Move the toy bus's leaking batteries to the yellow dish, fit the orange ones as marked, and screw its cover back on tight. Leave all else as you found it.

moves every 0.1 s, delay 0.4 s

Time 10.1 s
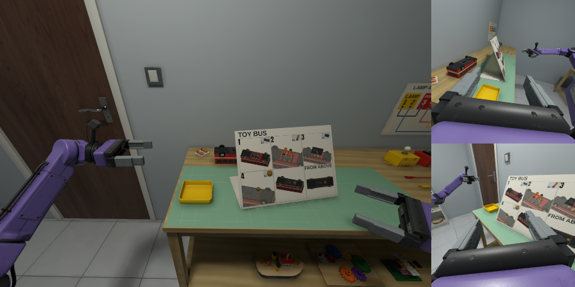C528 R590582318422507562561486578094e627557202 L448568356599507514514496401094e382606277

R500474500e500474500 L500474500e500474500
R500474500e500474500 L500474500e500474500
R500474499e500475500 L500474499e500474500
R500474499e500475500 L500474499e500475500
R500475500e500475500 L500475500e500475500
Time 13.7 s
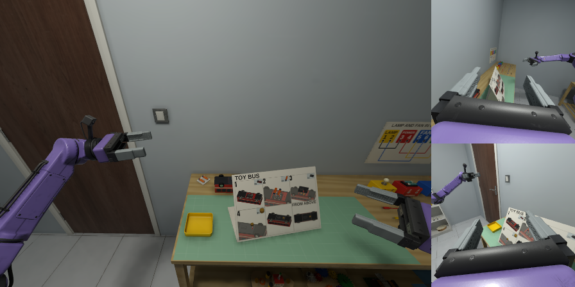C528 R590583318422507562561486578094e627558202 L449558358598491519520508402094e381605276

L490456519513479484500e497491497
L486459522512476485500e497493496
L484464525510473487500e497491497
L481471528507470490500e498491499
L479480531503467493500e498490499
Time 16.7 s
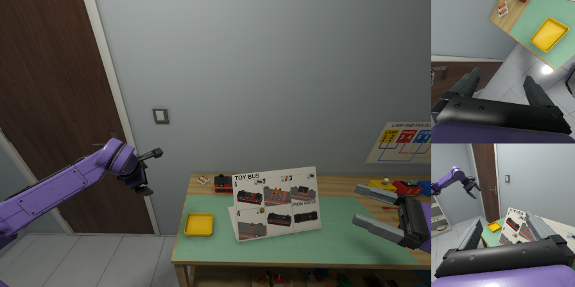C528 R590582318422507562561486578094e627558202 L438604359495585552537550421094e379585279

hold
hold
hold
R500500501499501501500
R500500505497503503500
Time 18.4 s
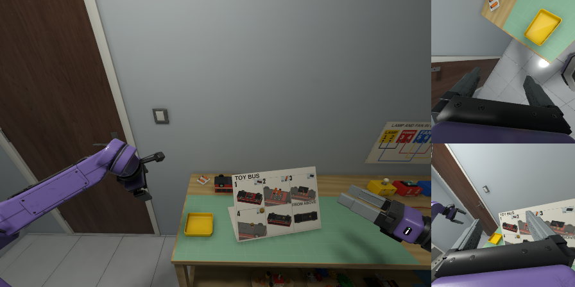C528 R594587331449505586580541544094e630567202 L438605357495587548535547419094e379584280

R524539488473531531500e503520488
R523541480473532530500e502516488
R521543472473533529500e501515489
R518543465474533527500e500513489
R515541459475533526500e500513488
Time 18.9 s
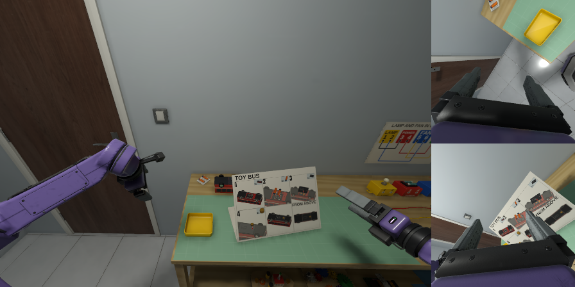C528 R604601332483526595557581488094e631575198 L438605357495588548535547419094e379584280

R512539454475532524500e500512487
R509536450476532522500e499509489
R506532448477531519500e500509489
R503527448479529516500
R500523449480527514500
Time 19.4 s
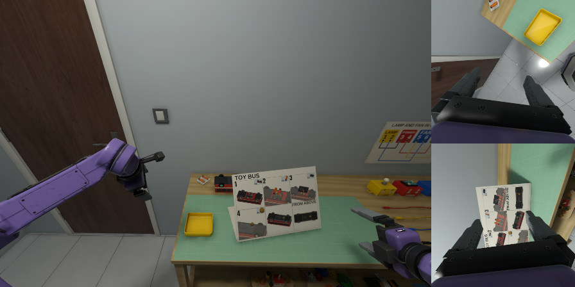C528 R612618319508557582507581442094e631581193 L438605357495587548535547419094e380584280

R498519453482524512500
R497515457485521510500
R497511463487518507500e499505494 Le499500500
R496508470489515505500
R497505478492511504500
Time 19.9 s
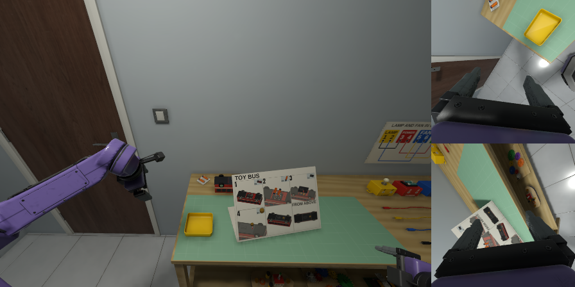C528 R614631296519583552457555428094e630584188 L438605357495587548535547419094e379584280

R498503487495507503500
R499501494
hold
hold
hold
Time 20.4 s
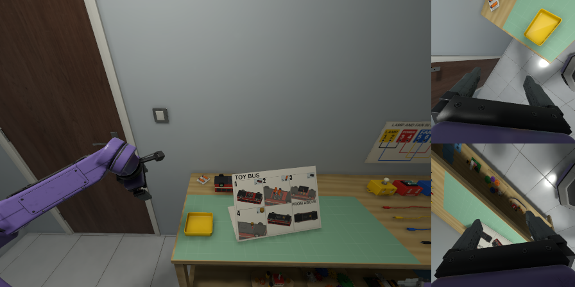C528 R612634281521593532435537434094e630584185 L438604357495587548535547419094e379584280

B500500498
B500500492
B500500482
B500500470
R501500499 L502500500 B500500459
B500500449
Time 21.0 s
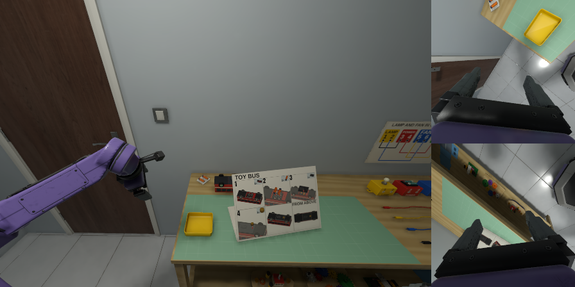C528 R612634280520593530434536434094e630584185 L438604357495587548535547419094e380584280

R501500499 L502500500 B500500440
R501500499 B500500433
B500500427
B500500423
B500500419
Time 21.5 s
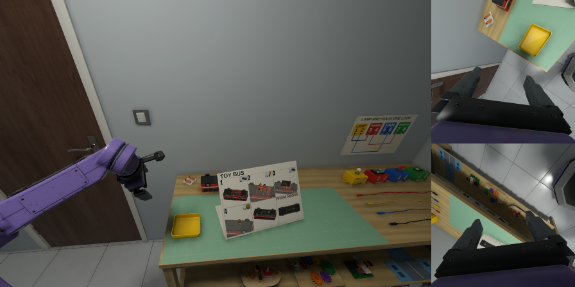C528 R612634280520593530434536434094e630584185 L438604357495587548535547419094e380584280

R500500499 L501500500 B500500417
B500500417
B500500419
B500500422
B500500426
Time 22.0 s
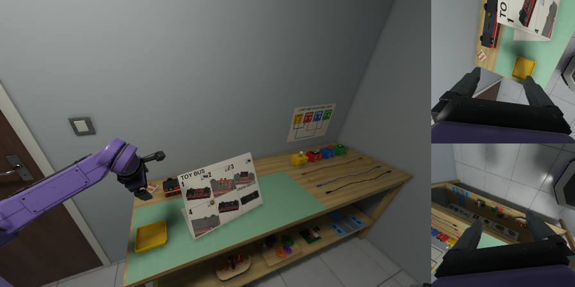C528 R612634280520593530434536434094e630584184 L438604357495587548535547419094e380584280

R500500500 B500500432
B500500440
L499499499 B500500449
B500500459
R499500501 B500500469
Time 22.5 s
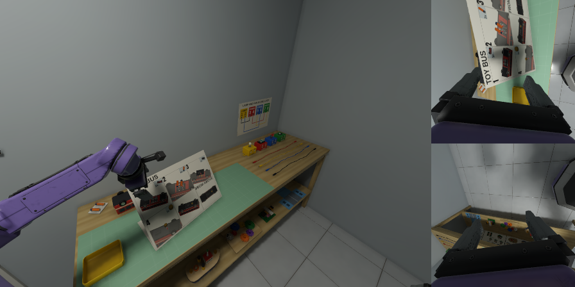C528 R612634280520593530434536434094e629584181 L439604357495588548535547419094e381584283

L498500500 B500500480
hold
R499500501 L498501500 B503500503
B508500516
B514500529
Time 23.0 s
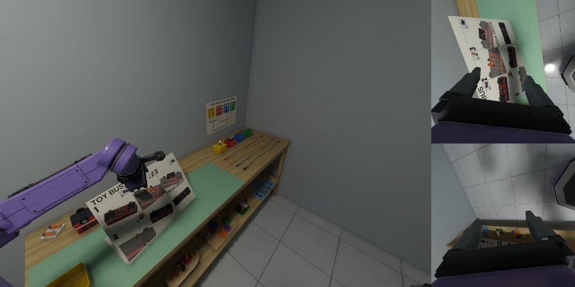C528 R612634280520593530434536434094e629584184 L438604357495587548535547419094e380584281

R500500503499500500500 L500501502 B520501541
L499501502 B526501551
B531502560
R499500502 B535502567
L499500500 B538503574
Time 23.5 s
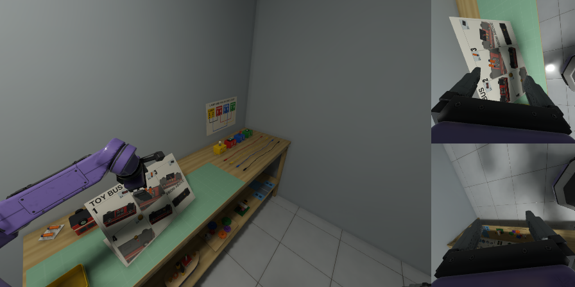C528 R612634281520593530434536434094e630584186 L438604357495587548535547419094e379584280

B540503578
B542503580
B542503579
L499500500 B541503579
B539503576
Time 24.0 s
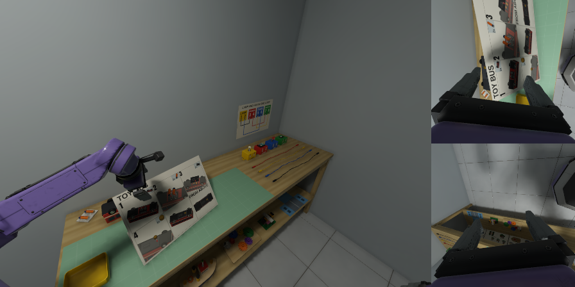C528 R612634281520593530434535434094e631584192 L437604357495587548535547419094e378584278

B536503570
B532502562
B528502553
L500500499 B523501543
R500500498 L501500499 B517501533
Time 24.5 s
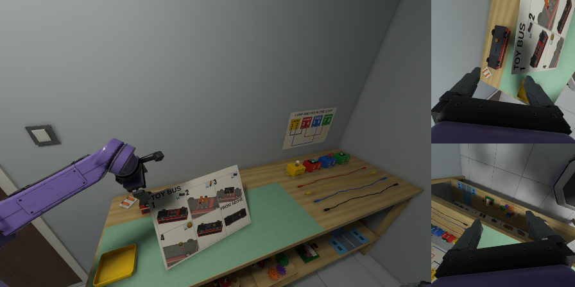C528 R612634281520593530434535434094e631584191 L437604356495587548535547419094e378584277

B511501520
L501499499 B505501510
R501499497
hold
hold
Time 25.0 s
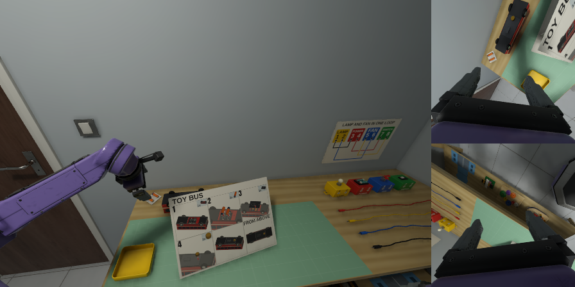C528 R612635281520593530434535434094e630584186 L438605356495588548535547419094e379584278

hold
hold
L503506506500500501500 B500500500
L507513514500501502500
L515527527500503503500
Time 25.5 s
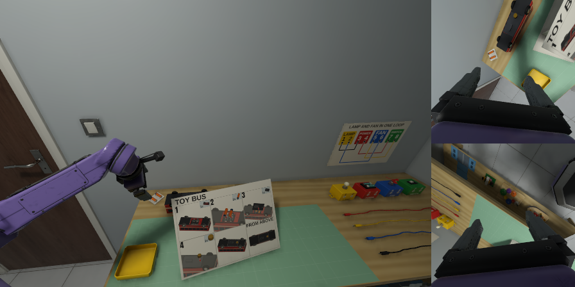C528 R612634280520593530434536434094e630584185 L438604357495587548535547419094e379584280

L521538539499505503500
L526548546496507501500
L529552549492509498500
L531555548488512492500
L533556547484514486500
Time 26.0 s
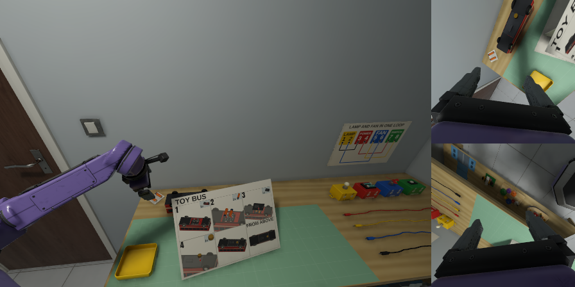C528 R612634280520593530434536434094e630584185 L441610363493587548532547418094e382584287

L533557545481514479500
L533556542480514475500e538519538
L529551537482512475500
L524544529485510478500
L515534519491506485500
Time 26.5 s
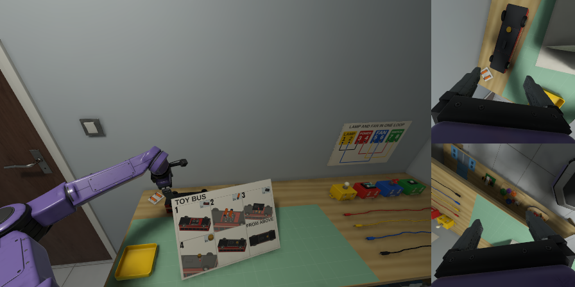C528 R612634280520593530434536434094e630584185 L456637386513595528520525405094e395587306

L508524509496503492500
L502513503
L500505500
hold
L500500500
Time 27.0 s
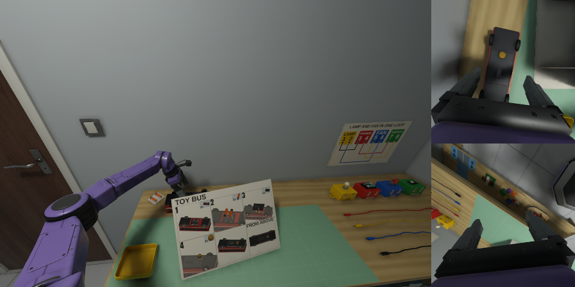C528 R612635280520593530434535434094e630584185 L465655397540591504510500401094e410595318

hold
L501501501
L504509502
L506519504500501499500
L507528505
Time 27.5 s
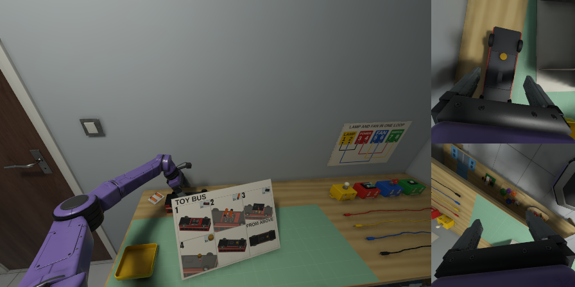C528 R612635280520593530434535434094e630584185 L465657397542591504510500401094e410596318

L506531504
L504530502
L501527501
L500524500500500500500
L499520500
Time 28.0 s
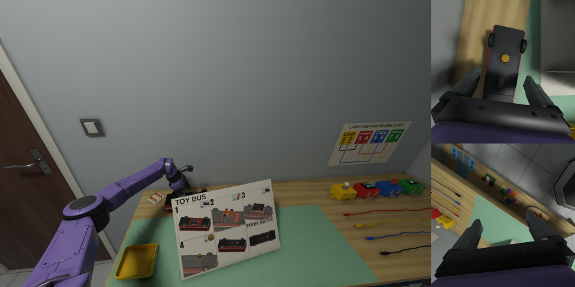C528 R612635280520593530434535434094e630584185 L468667399543590504509500400094e415599320

L500513500
hold
hold
L500500500500500500460
L500500500500500500460
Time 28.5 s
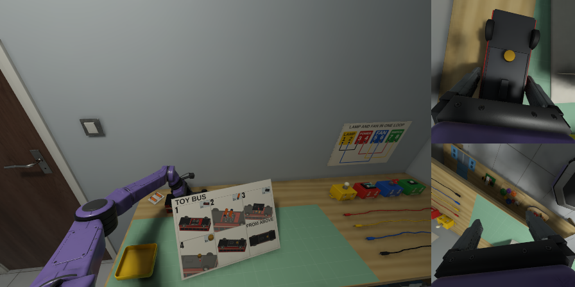C528 R612635280520593530434536434094e630584185 L468676399543590504509500400094e418603321

L500500500500500500460
L500500500500500500490
L500500500500500500490
L500500500500500500490
hold
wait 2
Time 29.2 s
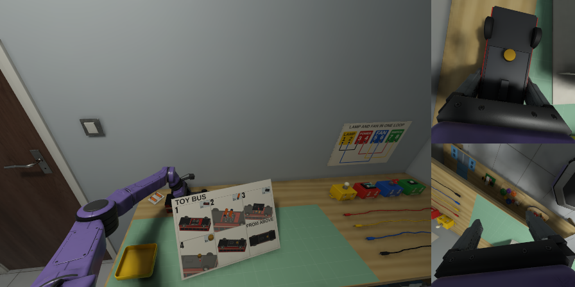C528 R612635280520593530434536434094e630584185 L468676399543590504509500400082e418603321

hold
L500493500
L500484500
L501466499
L503452497
L507439494
L512435491
L516434487
L519435485e492483498
L521435484500499500500
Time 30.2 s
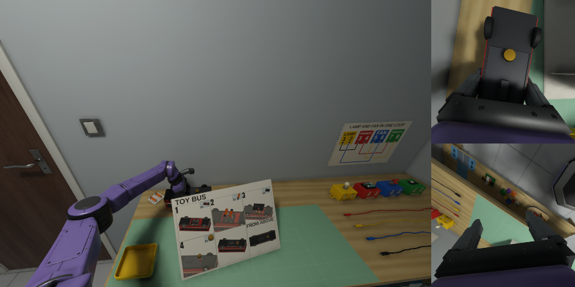C528 R612635280520593530434535434094e630584185 L469662398542591504509500400082e414597320

L522435483
L522435483
L522436483
L522436483
L522436483
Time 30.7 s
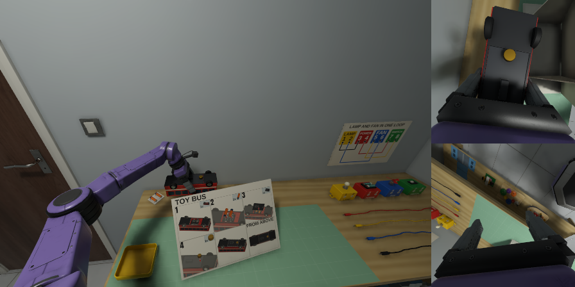C528 R612634280520593530434535434094e630584185 L477633392542591505510500401082e410588318

L522436483
L523437482
L528442478500500499500
L535450473
L542464467e518489507
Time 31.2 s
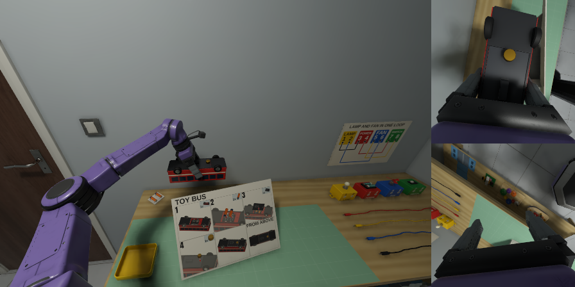C528 R612634280520593530434535434094e630584185 L486605385542591504511500401082e413579320

L548477462500500500500
L552489459
L553495458
L553498458
L552499458
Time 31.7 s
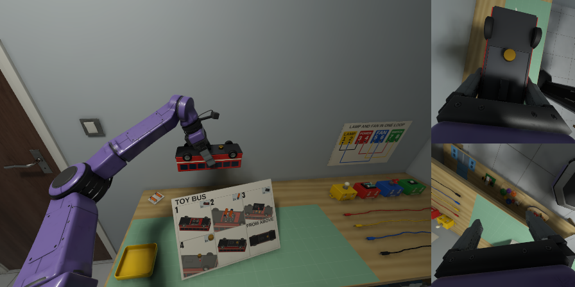C528 R612634280520593530434535434094e630584185 L504586371542591505511500401082e420572322

L552499458500499499500
L552501459
L551508460e534503507
L549519462e535509507
L542533467
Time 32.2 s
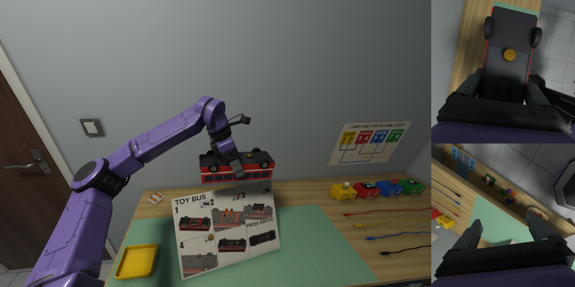C528 R612635280520593530434535434094e630584185 L528585352542591505512500401082e431571326

L535545472
L527554478500500500500
L522559481
L520561484
L520562484
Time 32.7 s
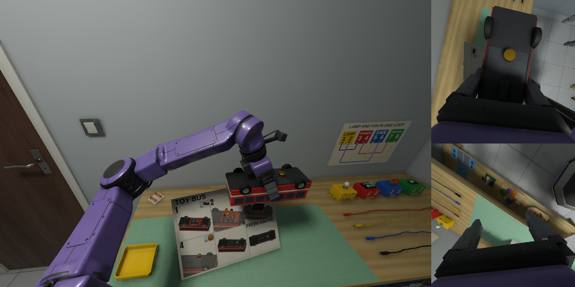C528 R612634280520593530434535434094e630584185 L546595339542590505512500401082e444575329

L520562484e514535499
Re500500500 L520562484e515534498
L520561484
L519562484500499500500
L519561484
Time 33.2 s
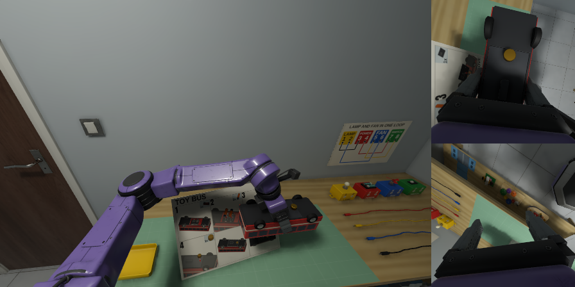C528 R612635280520593530434535434094e630584185 L556623331542591505513500401082e450588329

L518562484
L515560487
L511555490
L506543495
L502530498
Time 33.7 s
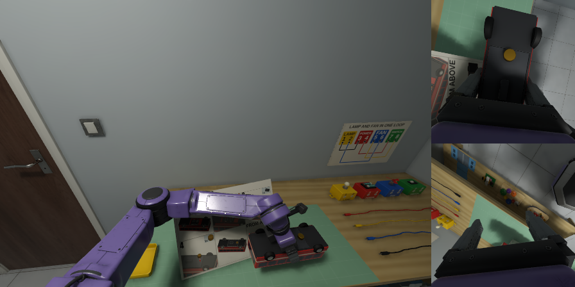C528 R612635280520593530434535434094e630584185 L566653323542591505514500401082e459601327

L499515500
L498506500
hold
hold
L499505502500500499500e498508498
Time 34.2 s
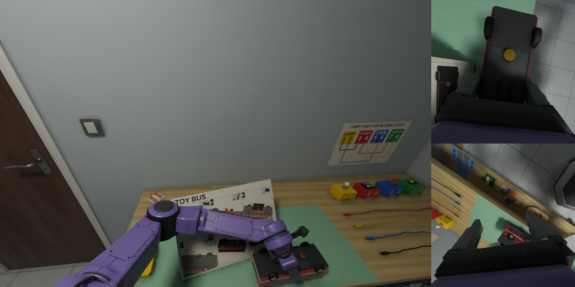C528 R612635280520593530434535434094e630584185 L569668321542591505513500401082e462609324

L500510503501500498500
L499515503501500497500
L500515502
L499513501
L500511500500500500512
L500506500
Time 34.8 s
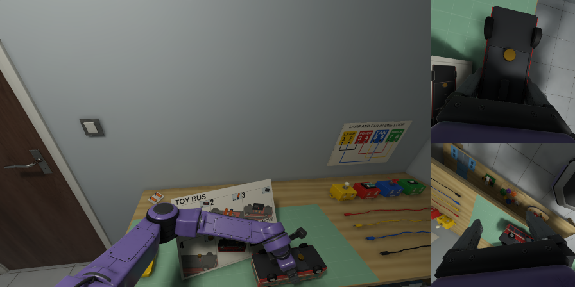C528 R612634280520593530434535434094e630584185 L569671322544590506513500401082e461612323

hold
hold
hold
hold
R494502508501501501460 L500490500
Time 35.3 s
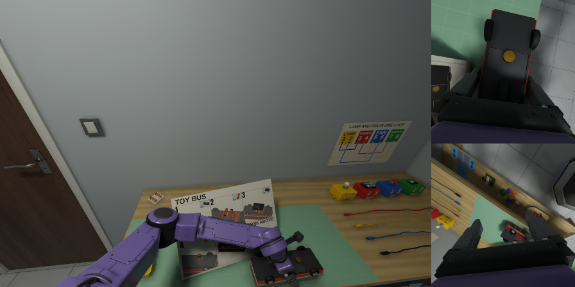C528 R612634280520593530434536434094e630584185 L569676322544589506513500401094e461615323

R487504518502502502460 L500477500
R474509535502504504460 L500455500500500499500
R464512548502506507462 L496442500500500497460
R456517558499508510500 L478444497501500490460
R452520561495510512500 L456459495502500483460e429501502
R450524560488511512500 L443478492503500479471
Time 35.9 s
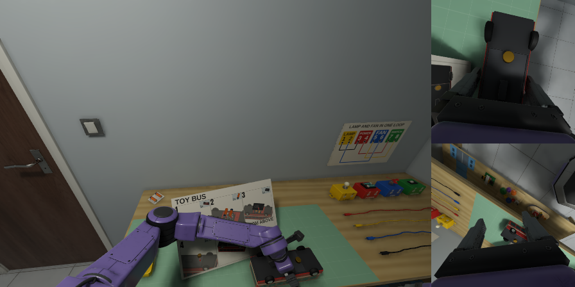C528 R608636286519593531431535436054e631584192 L569669322544589506514500401094e461611324

R450525557483511511500 L443491492502501479500
R456527550482510510500 L460503494502501485500
R465527541483508508500 L478511496501501491500
R478526526488505506500 L493510497500500496500
R489521513
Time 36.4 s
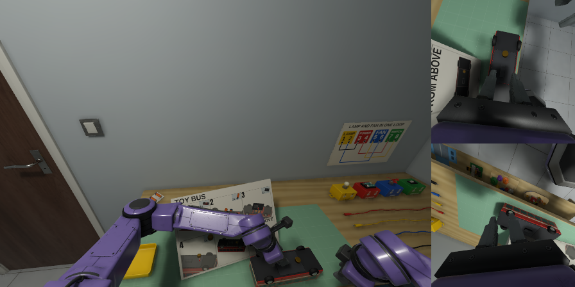C528 R590644309509597521419519444026e627584230 L554652320561578509514501401026e433610324

R496514503498501501500
hold
R500501500
hold
hold
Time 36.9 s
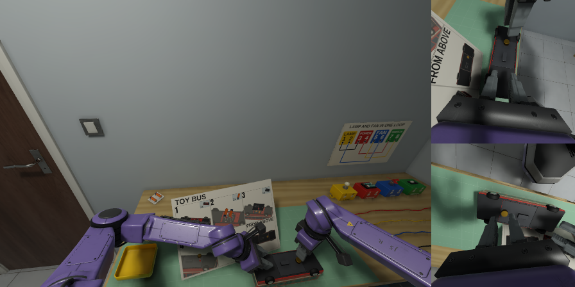C528 R578655323500600500414500450026e616588249 L546655319570571509513500401026e424612320

R500507500500504500500 L499509501
R499514500500508500500 L499517501
R499521500500511501500 L499522501
R499521501501510501500 L500521500
R499519500 L499518500
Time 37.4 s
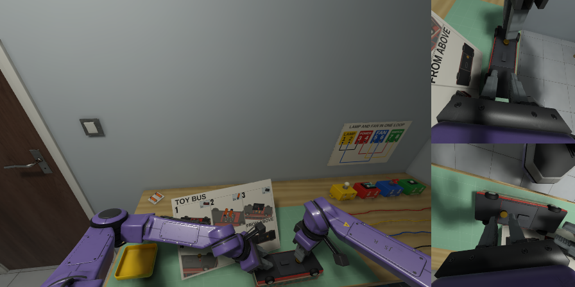C528 R578656323500600500413500450026e616589249 L546655319570571509513500401026e424612320

R500515500501503500500 L500514499
R500509500 L499508500
R500504500
hold
R500501500500500500474
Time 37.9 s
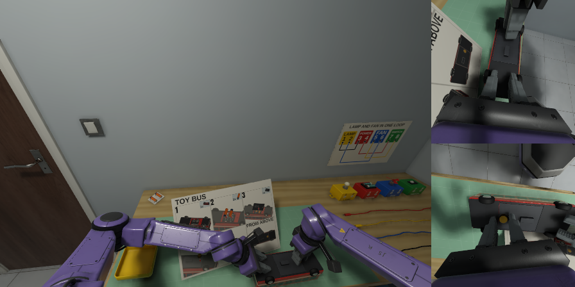C528 R577664323499600500408500461026e615594250 L546664319570571509513500401026e424615318

L500506500500499501500
hold
hold
hold
hold
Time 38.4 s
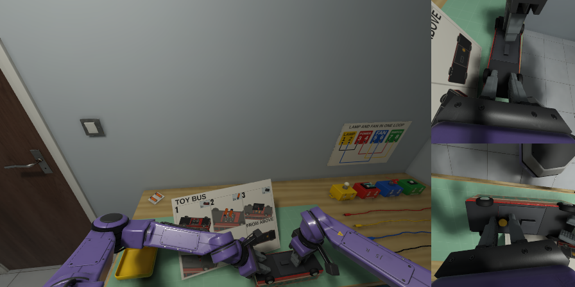C528 R578666324500600501407500462016e615594250 L546664319571570509513500401026e424616319

R500500501499476500500
R500500501499452500500
R500500501500434500500 L499506501
R500500501500431500500
R500500501500431500500
R500500501500431500500
